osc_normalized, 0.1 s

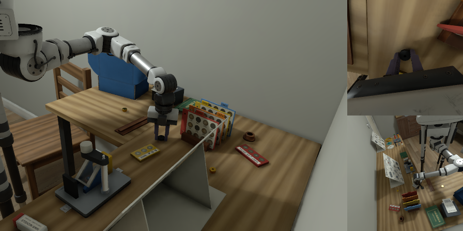R 671 -144 16, 0 1 -100, 86 -50 0, 27. Base. Camera 271 -954 606, 42 77 -48, 89 -44 9

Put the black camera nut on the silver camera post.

[0.000, 0.000, 0.053, 0.000, 0.000, 0.000, 1.00, 0.000, 0.000, 0.000]
